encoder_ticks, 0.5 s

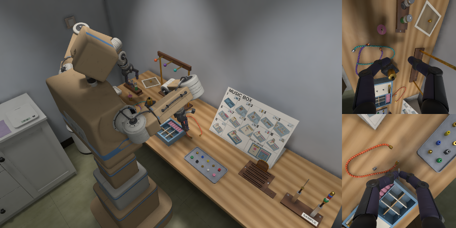R joints 104 9 -122 103 -72 -5 -35, 401 -207 96, 19 -24 -95, -79 -61 0, 0, tips 0 -8 145, 0 6 146. L joints 122 44 -122 122 -66 -5 -10, 415 300 192, 33 1 -95, 94 9 33, 40, tips 0 29 146, 0 -28 146. Torso joints 527. Base. Camera -277 -809 1069, 49 54 -69, 71 -70 -4
3231,2150,657,3220,1226,1996,1644,0,0,-8,145,0,6,146,3435,2550,655,3437,1301,1986,1931,40,0,29,146,0,-28,146,527,0,0,2048

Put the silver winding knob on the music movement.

3230,2150,656,3217,1227,1996,1641,0,0,4,139,0,-12,136,3433,2548,655,3434,1302,1987,1930,39,0,28,146,0,-28,146,527,-46,112,2048
